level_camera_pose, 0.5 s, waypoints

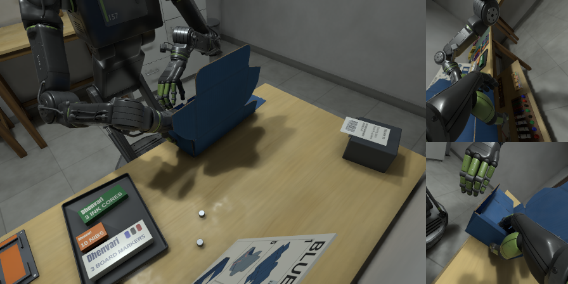R -133 510 552, 10 99 11, 65 -15 74, 27, tips 15 33 123, 21 75 125, 4 75 125, -12 74 122, -28 74 109. L -164 498 731, 13 96 -27, 59 14 79, 69, tips 15 -5 124, 21 -89 125, 4 -89 125, -13 -89 121, -27 -87 110. Base. Camera 1327, -3 70 72, 100 5 0
R467628388510599511565485574027t500500500i500500500m500500500r500500500l500500500 L459625433513596473559514579069t500500500i500500500m500500500r500500500l500500500 B500500500

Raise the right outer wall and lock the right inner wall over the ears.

R467628388510599511565485574012t501533485i500479495m501490497r500495499l501499500 L455629426513595473559514579069l499496499
